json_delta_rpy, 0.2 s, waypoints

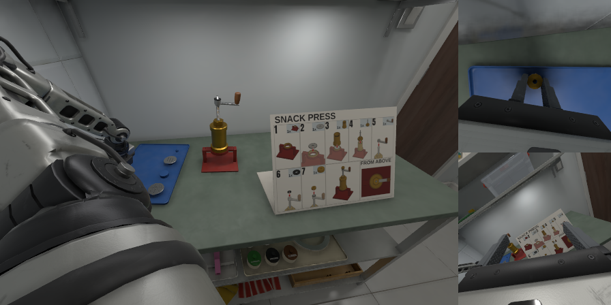R 407 -124 1218, 68 73 -7, 68 -67 -31, 110. L 72 682 799, -21 28 -94, 80 61 0, 28. Base. Head 50 36. Camera 96 67 1232, 52 62 -59, 76 -64 0

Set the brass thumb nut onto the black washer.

{"right": {"position": {"x": -0.1, "y": -0.5, "z": 0.0}}, "left": {"position": {"x": 4.3, "y": -2.4, "z": 25.6}, "rotation": {"roll": -0.3, "pitch": 0.3, "yaw": 0.0}, "grip": 0.18}, "base": {"forward": 0.4, "left": 0.0, "turn_left": 0.0}, "head": {"pan": -0.1, "tilt": 0.0}}
